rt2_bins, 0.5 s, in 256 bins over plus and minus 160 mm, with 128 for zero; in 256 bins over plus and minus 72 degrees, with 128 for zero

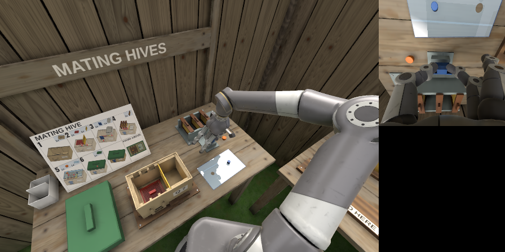R 567 121 889, 3 9 -100, -64 77 4, 19, tips 0 -22 176, 30 99 175, 0 20 177, -30 108 170. Base. Head 9 47. Camera 19 169 1565, 67 11 -73, 16 -99 0

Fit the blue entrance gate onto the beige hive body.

0 126 129 167 128 128 128 248 128 128 128 128 128 128 128 128 128 128 128 128 128 128 128 128 128
